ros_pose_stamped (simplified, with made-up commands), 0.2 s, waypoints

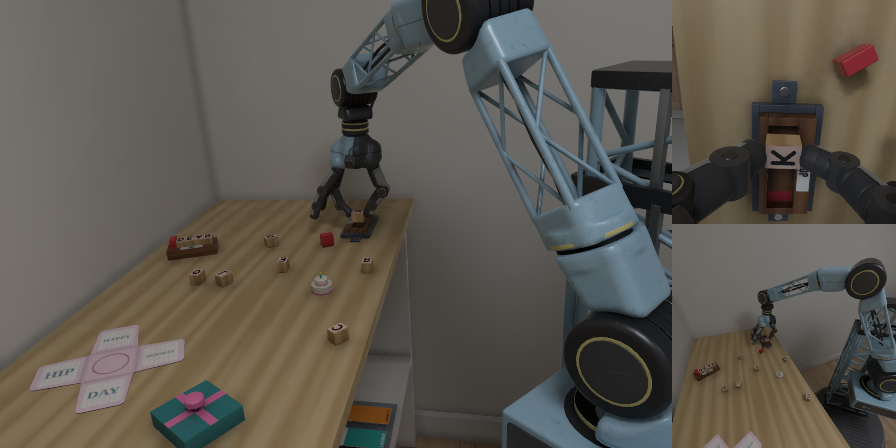R -34 -694 64, 3 -4 -100, 64 -76 5, 23, tips 0 -25 175, 30 95 176, 0 21 177, -30 95 176. Base. Camera 706 290 496, -53 -77 -35, -80 59 -9
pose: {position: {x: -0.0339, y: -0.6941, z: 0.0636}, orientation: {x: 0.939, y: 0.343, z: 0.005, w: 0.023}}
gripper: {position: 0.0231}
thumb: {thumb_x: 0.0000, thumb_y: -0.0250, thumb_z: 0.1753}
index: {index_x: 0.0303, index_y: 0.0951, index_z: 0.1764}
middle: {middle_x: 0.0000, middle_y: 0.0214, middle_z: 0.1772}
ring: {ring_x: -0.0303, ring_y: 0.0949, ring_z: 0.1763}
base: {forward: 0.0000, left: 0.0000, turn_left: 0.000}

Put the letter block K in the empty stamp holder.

pose: {position: {x: -0.0320, y: -0.6942, z: 0.0501}, orientation: {x: 0.939, y: 0.343, z: 0.005, w: 0.024}}
gripper: {position: 0.0088}
thumb: {thumb_x: 0.0000, thumb_y: -0.0182, thumb_z: 0.1732}
index: {index_x: 0.0303, index_y: 0.0950, index_z: 0.1764}
middle: {middle_x: 0.0000, middle_y: 0.0097, middle_z: 0.1731}
ring: {ring_x: -0.0303, ring_y: 0.0952, ring_z: 0.1760}
